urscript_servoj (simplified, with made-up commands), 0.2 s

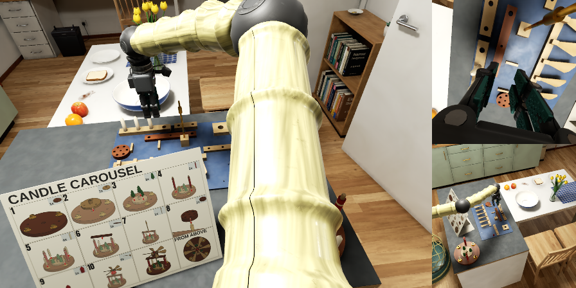R joints 104 14 57 66 117 71 -48, 926 -35 158, -2 0 -100, -100 -2 2, 30. Torso joints 742. Base. Camera 158 -214 698, 73 -3 -69, -8 -100 -4
servoj([1.8196, 0.2503, 0.9944, 1.1465, 2.0384, 1.2385, -0.8459])
rq_move(186)
set_torso([0.742])
set_base([0.000, 0.000, 0.0000])

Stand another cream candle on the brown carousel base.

servoj([1.7480, 0.1587, 1.0135, 0.9471, 2.0490, 1.2699, -0.9309])
set_base([0.000, 0.000, 0.0001])
